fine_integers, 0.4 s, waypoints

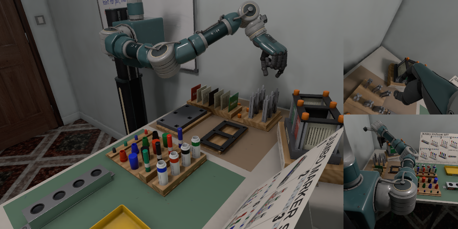R 688 67 217, 0 -1 -100, 100 0 0, 14, tips 15 26 125, 15 67 125, 6 44 75, -10 40 66, -22 39 60. Base. Camera 978 -740 490, -63 62 -46, 73 68 -8
68785,6748,21689,22173,22162,-8,1408,1533,2630,12475,1506,6671,12517,627,4405,7487,-978,4029,6594,-2161,3914,5987,0,0,0

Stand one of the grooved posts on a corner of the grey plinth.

68636,5388,14714,22225,22114,163,1410,1533,2590,12467,1537,6713,12577,621,4396,7487,-981,4002,6623,-2088,3901,5972,4,2,-3
